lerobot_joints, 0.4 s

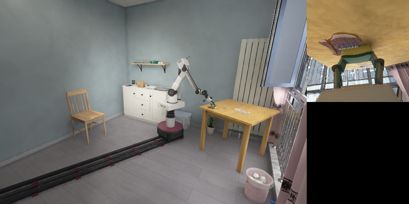R joints -23 27 146 -2 49 4, 674 270 773, 62 23 -75, -35 94 0, 72. Torso joints 127. Base. Camera 2000 -1753 1507, -79 54 -29, 57 82 0
{"j1.pos": -23.3, "j2.pos": 26.8, "j3.pos": 145.8, "j4.pos": -2.4, "j5.pos": 48.6, "j6.pos": 3.7, "grip.pos": 57, "t1.pos": 126.7, "forward.pos": 0.0, "left.pos": 0.0, "turn_left.pos": 0.0}

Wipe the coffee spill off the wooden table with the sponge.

{"j1.pos": -22.3, "j2.pos": 21.7, "j3.pos": 150.0, "j4.pos": -1.5, "j5.pos": 49.0, "j6.pos": 2.3, "grip.pos": 56, "t1.pos": 126.6, "forward.pos": 0.0, "left.pos": 0.0, "turn_left.pos": 0.0}
